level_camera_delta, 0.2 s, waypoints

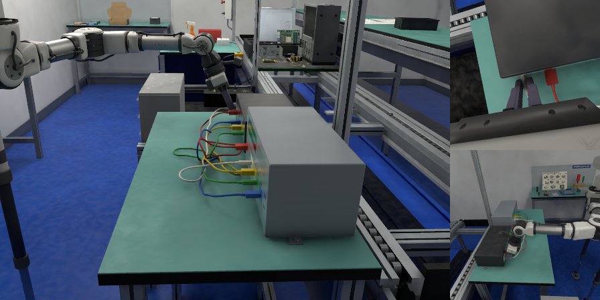R 25 369 1336, 41 91 2, 5 0 -100, 11. Base. Camera 428, 1 37 93, 100 -2 0

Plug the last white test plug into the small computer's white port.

R499499500499500502509 B500500500
